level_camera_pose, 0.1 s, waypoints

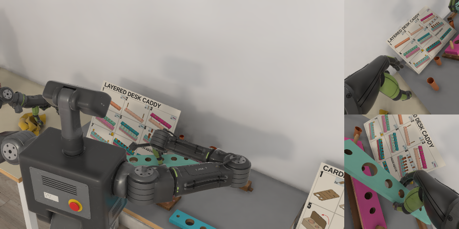R 4 1156 1366, 15 99 8, -12 -7 99, 51, tips 15 14 124, 24 80 125, 6 80 125, -10 43 56, -22 42 51. L -479 1118 1577, 32 94 16, -78 35 -52, 70, tips 15 -5 124, 24 -89 125, 6 -90 125, -10 -40 66, -21 -39 59. Base. Camera 1300, 3 57 82, 100 -4 0
R501789591515599508488493599051t500500500i500500500m500500500r500500500l500500500 L380779644532594516422535448070t500500500i500500500m500500500r500500500l500500500 B500500500

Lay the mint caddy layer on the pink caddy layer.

R489789595517598503519493598037t502530493i499486498m500485497r500499500l501500500 L380779644532594515422535448070t500501500r500499500l500500499
